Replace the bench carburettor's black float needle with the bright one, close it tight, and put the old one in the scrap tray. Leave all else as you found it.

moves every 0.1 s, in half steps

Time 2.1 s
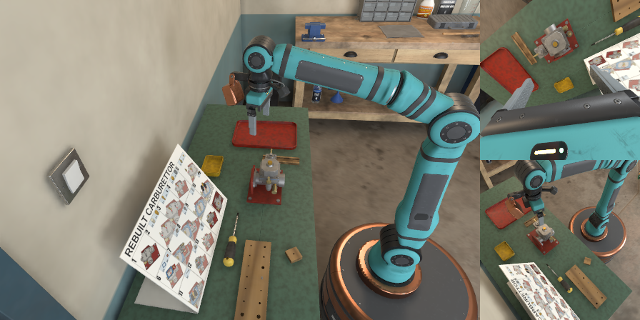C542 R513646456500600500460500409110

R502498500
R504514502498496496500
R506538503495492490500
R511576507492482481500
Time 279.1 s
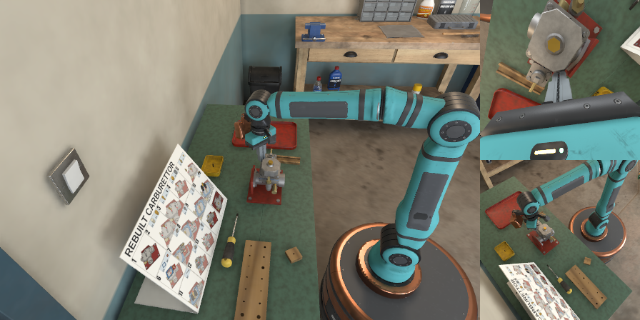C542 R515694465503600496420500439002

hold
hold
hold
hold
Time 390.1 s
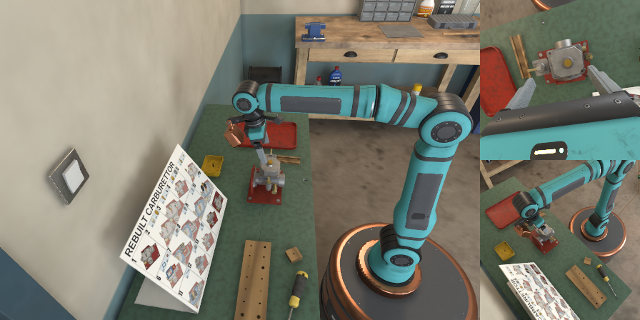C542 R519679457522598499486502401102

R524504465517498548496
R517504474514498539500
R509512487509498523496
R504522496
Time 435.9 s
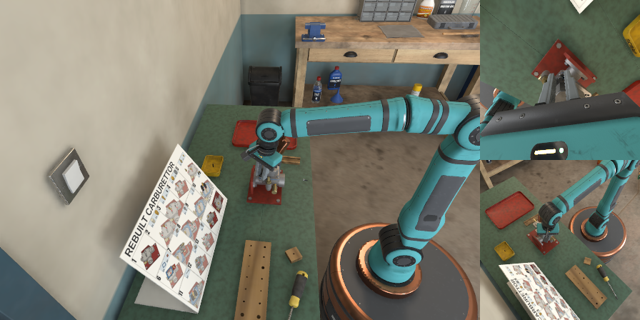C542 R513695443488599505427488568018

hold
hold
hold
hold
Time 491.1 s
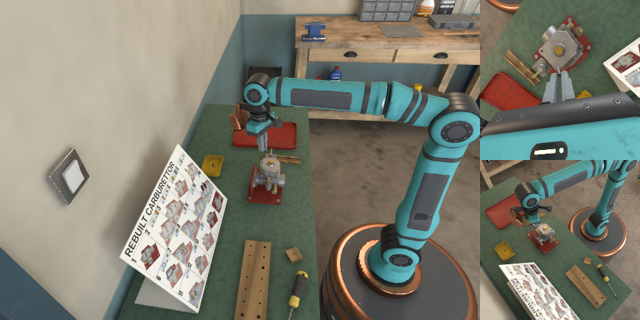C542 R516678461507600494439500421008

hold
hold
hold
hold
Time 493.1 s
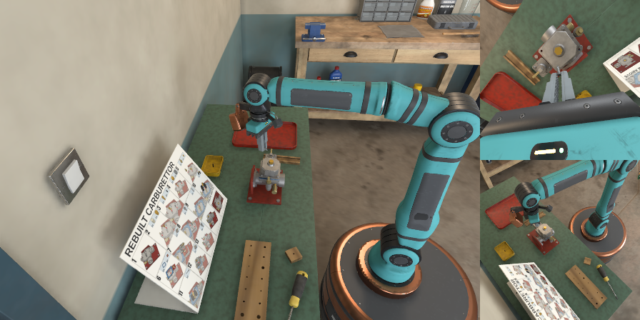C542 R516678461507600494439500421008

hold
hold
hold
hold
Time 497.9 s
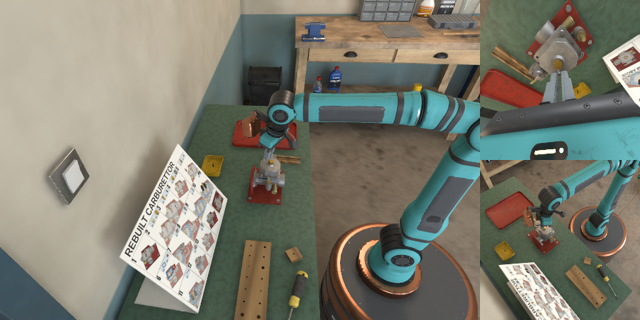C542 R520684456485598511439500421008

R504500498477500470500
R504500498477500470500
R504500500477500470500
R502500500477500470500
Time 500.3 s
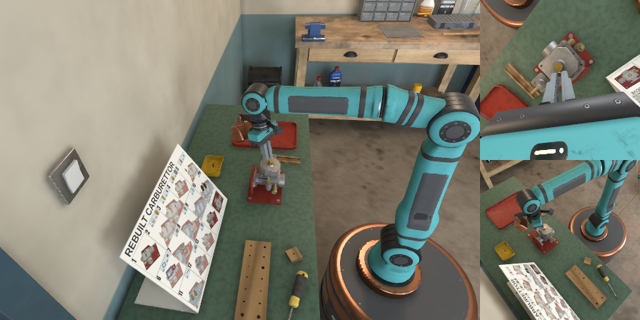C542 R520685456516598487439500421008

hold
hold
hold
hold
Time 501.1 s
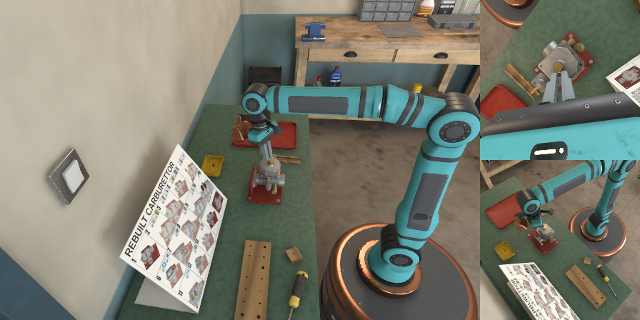C542 R520685456516598487439500421008

hold
hold
hold
hold
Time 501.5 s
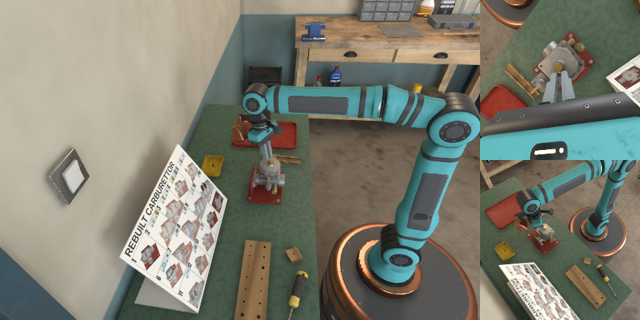C542 R520685456516598487439500421008

hold
hold
hold
hold
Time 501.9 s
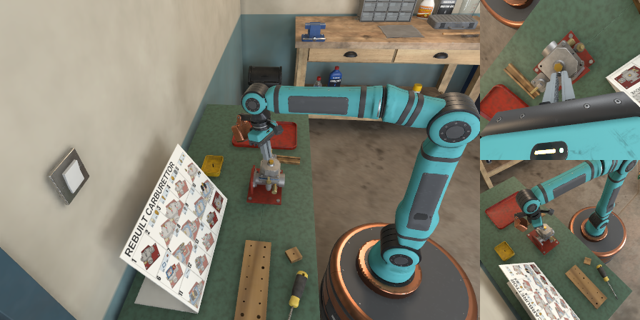C542 R520685456516598487439500421008

hold
hold
hold
hold
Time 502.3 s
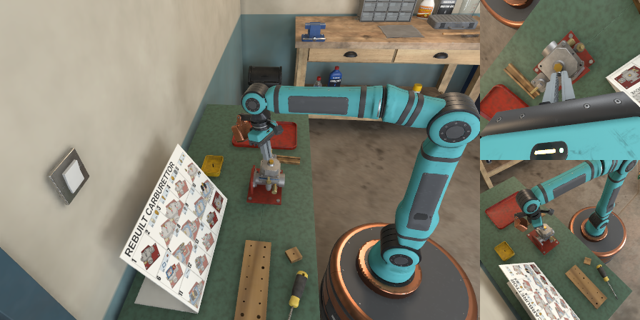C542 R520685456516598487439500421008

hold
hold
hold
hold
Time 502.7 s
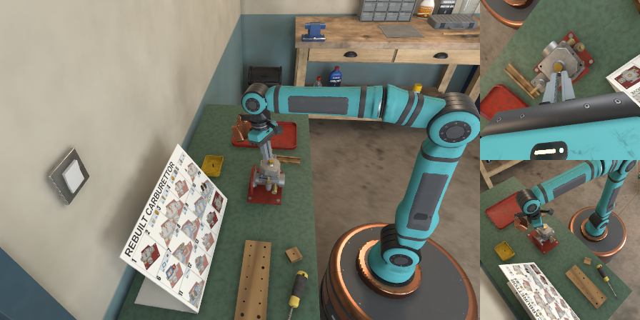C542 R520685456516598487439500421008

hold
hold
hold
hold
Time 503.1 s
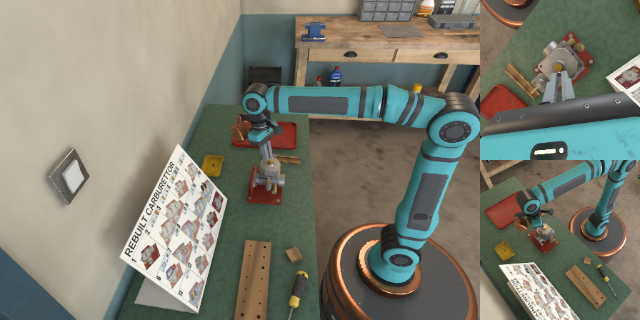C542 R520685456516598487439500421008

hold
hold
hold
hold
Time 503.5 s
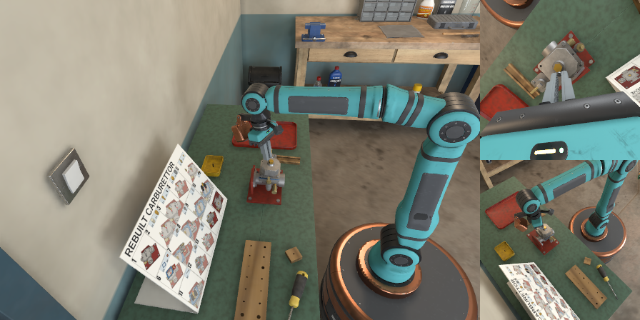C542 R520685456516598487439500421008

hold
hold
hold
hold
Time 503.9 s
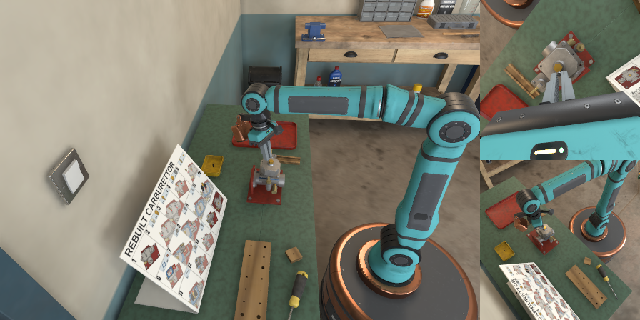C542 R520685456516598487439500421008

hold
hold
hold
hold
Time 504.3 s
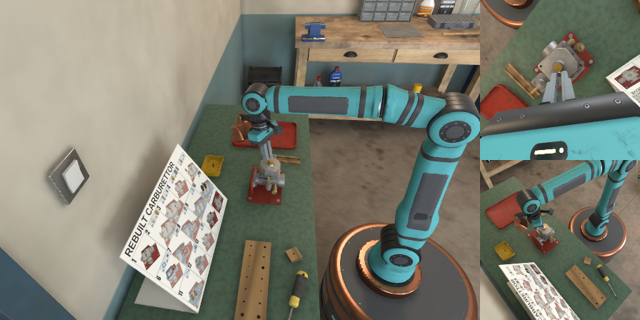C542 R520685456516598487439500421008

hold
hold
hold
hold
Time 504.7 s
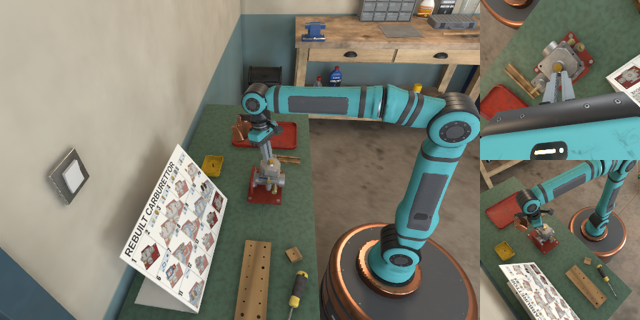C542 R520685456516598487439500421008

hold
hold
hold
hold
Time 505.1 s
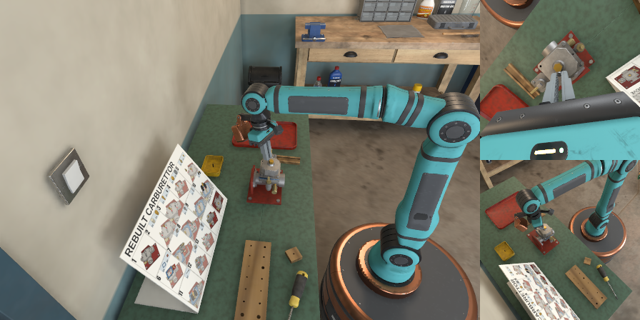C542 R520685456516598487439500421008

hold
hold
hold
hold
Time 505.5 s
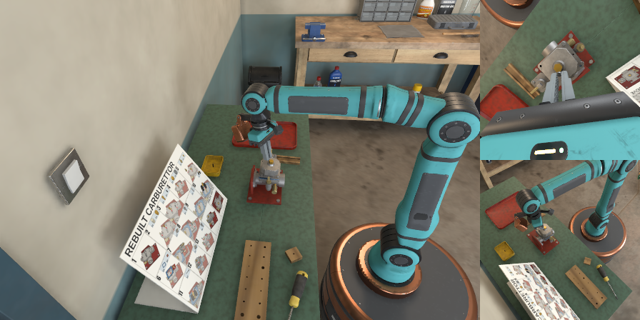C542 R520685456516598487439500421008

hold
hold
hold
hold
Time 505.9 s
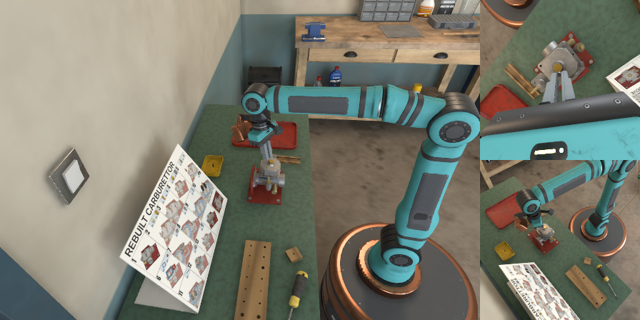C542 R520685456516598487439500421008

R500484502500502500500
R499474506500508500500
R505474512500536500500
R514486517500566500500
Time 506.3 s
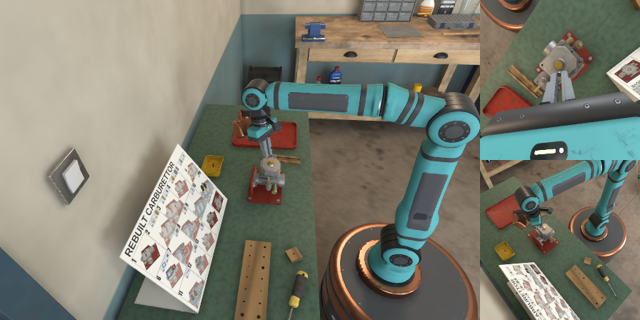C542 R520682457516598486434500425008

R524494522500592500500
R531498523500604500500
R532502521500610500500
R532502517502612500500
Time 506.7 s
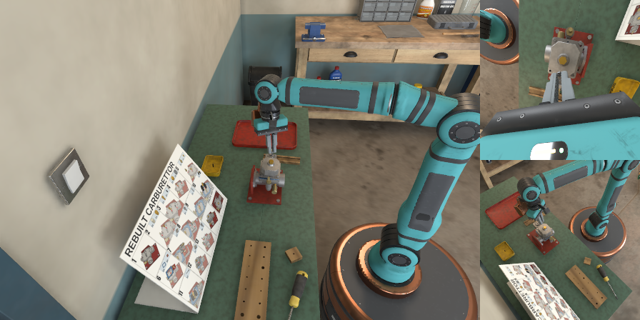C542 R524681461505598479403500474008

R531506511500612500500
R531508509500610500500
R533510507500610500500
R531510505500606498500
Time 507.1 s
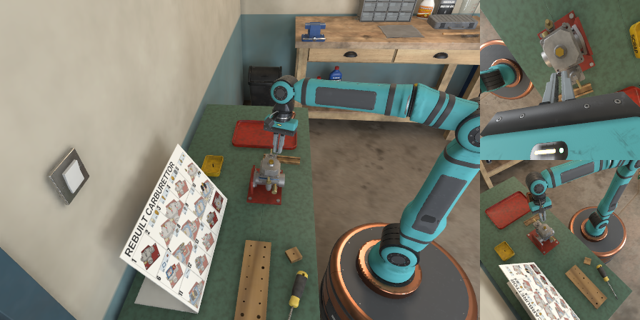C542 R530683463490598481412500548008

R524518501500590500500
R516526500500568500500
R508534499502542500500
R502534498502524498500
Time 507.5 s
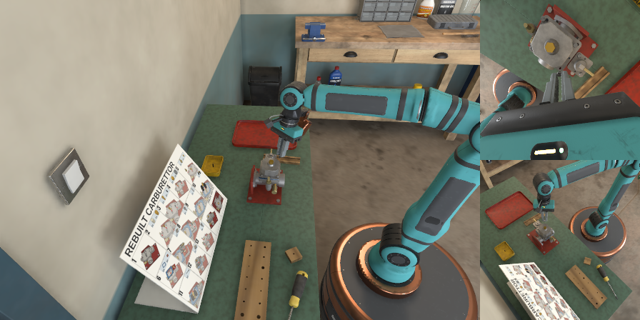C542 R533688463484598487437500578008

R500524498
R500512498500504500500
R502500498
hold
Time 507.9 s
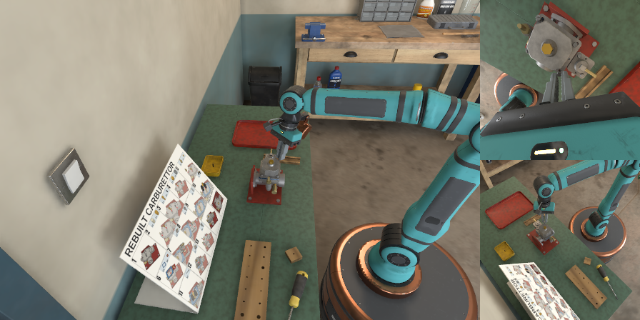C542 R532691463483598487440500580008

hold
hold
hold
hold
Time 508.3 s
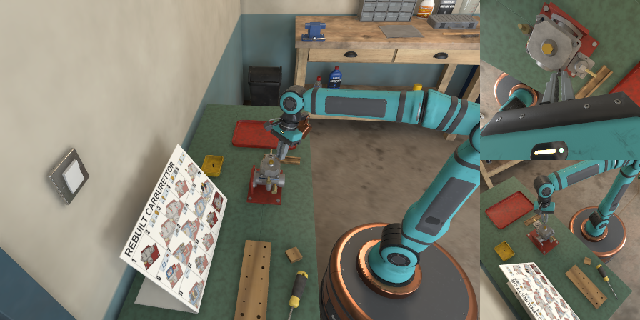C542 R532691463483598487440500580008

hold
hold
hold
hold
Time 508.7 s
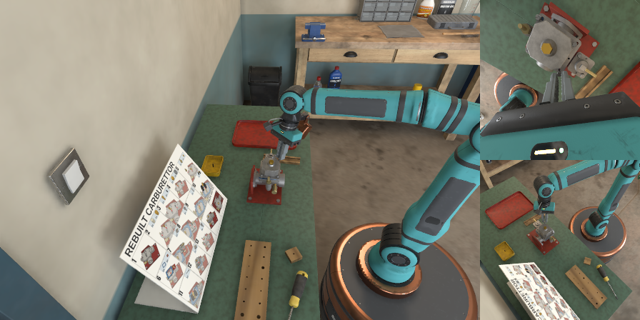C542 R532691463483598487440500580008

hold
hold
hold
hold
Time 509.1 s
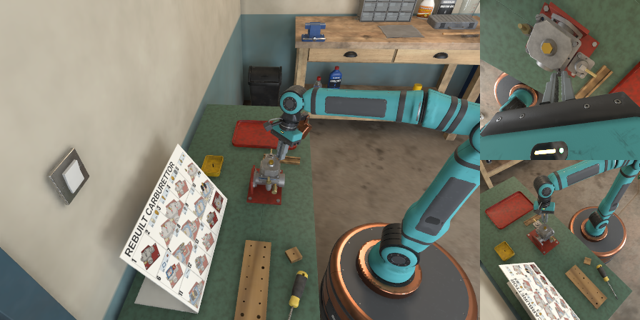C542 R532691463483598487440500580008

hold
hold
hold
hold
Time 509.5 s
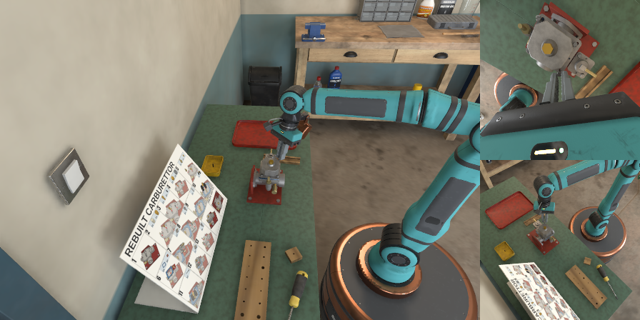C542 R532691463483598487440500580008

hold
hold
hold
hold
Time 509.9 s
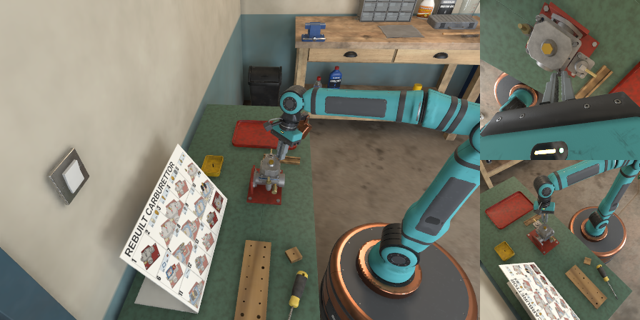C542 R532691463483598487440500580008

hold
hold
hold
hold
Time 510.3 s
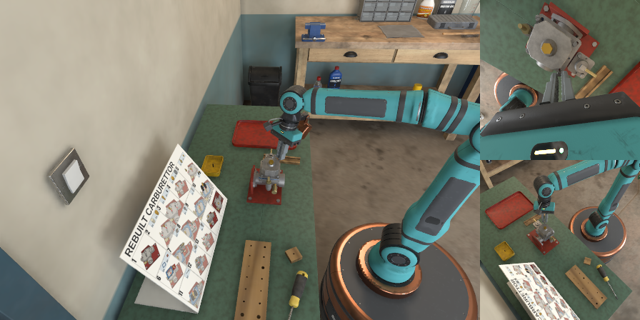C542 R532691463483598487440500580008

hold
hold
hold
hold
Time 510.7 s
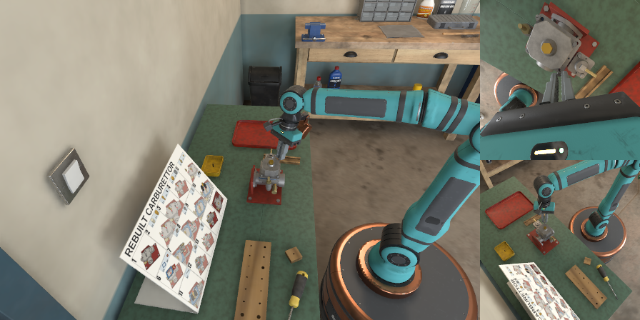C542 R532691463483598487440500580008

hold
hold
hold
hold
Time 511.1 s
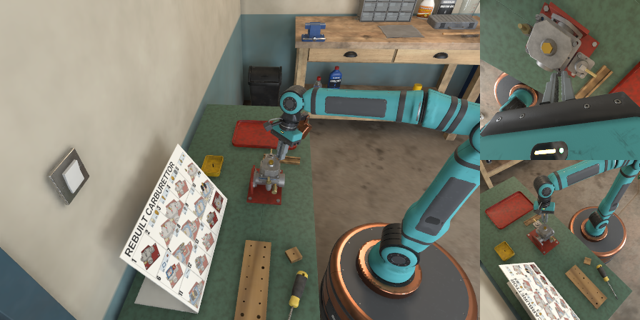C542 R532691463483598487440500580008

hold
hold
hold
hold
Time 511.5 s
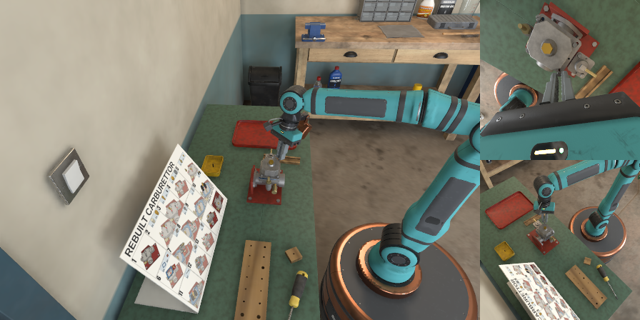C542 R532691463483598487440500580008

hold
hold
hold
hold
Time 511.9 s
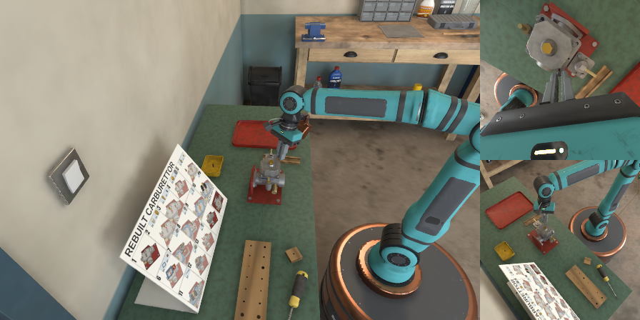C542 R532691463483598487440500580008

hold
hold
hold
hold
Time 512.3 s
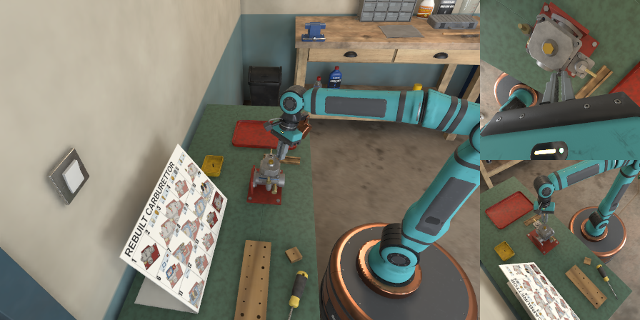C542 R532691463483598487440500580008

hold
hold
hold
hold
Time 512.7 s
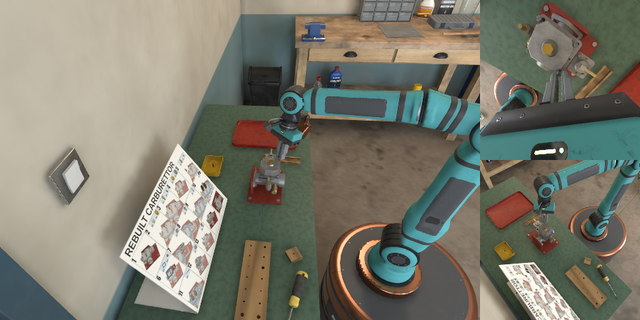C542 R532691463483598487440500580008

hold
hold
hold
hold
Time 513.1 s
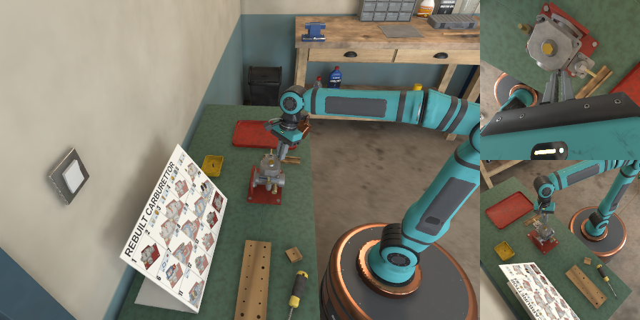C542 R532691463483598487440500580008

hold
hold
hold
hold
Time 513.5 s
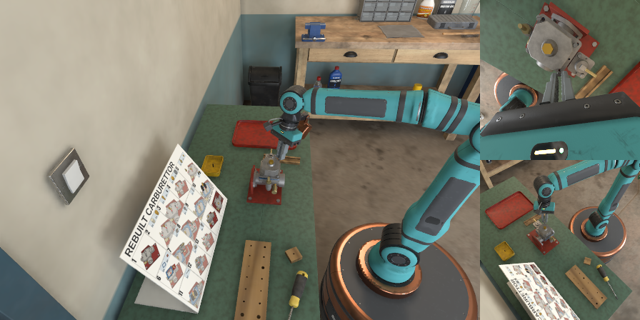C542 R532691463483598487440500580008

hold
hold
hold
hold
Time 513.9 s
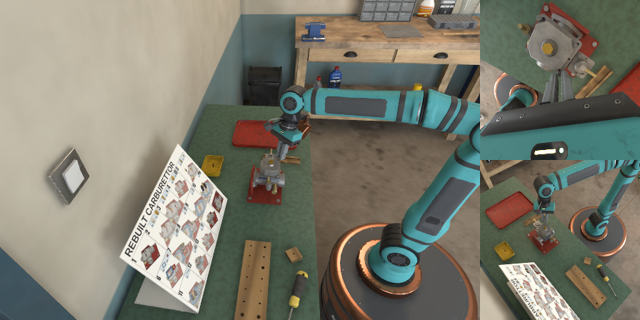C542 R532691463483598487440500580008

hold
hold
hold
hold
